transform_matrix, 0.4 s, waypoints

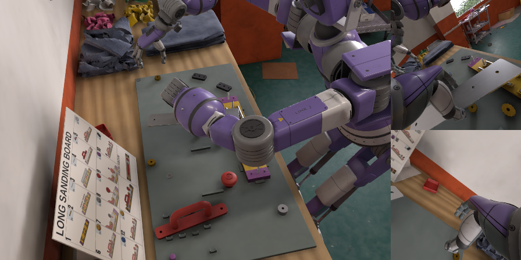R 571 -351 162, 0 0 -100, 100 0 0, 66, tips 15 6 124, 21 87 125, 4 88 125, -13 88 122. L 468 -103 88, -9 -3 -100, 24 97 -5, 52, tips 15 -10 124, 21 -77 125, 4 -78 125, -13 -78 121. Base. Camera 587 812 915, -9 -71 -70, -98 19 -7
right matrix: -0.004 1.000 0.002 0.571 1.000 0.004 -0.004 -0.351 -0.004 0.002 -1.000 0.162; gripper: 0.066; thumb: 0.015 0.006 0.124; index: 0.021 0.087 0.125; middle: 0.004 0.088 0.125; ring: -0.013 0.088 0.122
left matrix: -0.967 0.240 -0.088 0.468 0.243 0.970 -0.027 -0.103 0.079 -0.047 -0.996 0.088; gripper: 0.052; thumb: 0.015 -0.010 0.124; index: 0.021 -0.077 0.125; middle: 0.004 -0.078 0.125; ring: -0.013 -0.078 0.121
base: 0.000 0.000 0.000

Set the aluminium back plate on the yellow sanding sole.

right matrix: -0.003 1.000 0.002 0.571 1.000 0.003 -0.005 -0.351 -0.005 0.002 -1.000 0.162; thumb: 0.014 0.007 0.124; index: 0.022 0.087 0.126
left matrix: -0.964 -0.258 -0.067 0.425 -0.254 0.966 -0.055 -0.087 0.078 -0.036 -0.996 0.099; gripper: 0.038; thumb: 0.015 -0.035 0.120; index: 0.021 -0.062 0.123; middle: 0.004 -0.071 0.123; ring: -0.012 -0.074 0.121
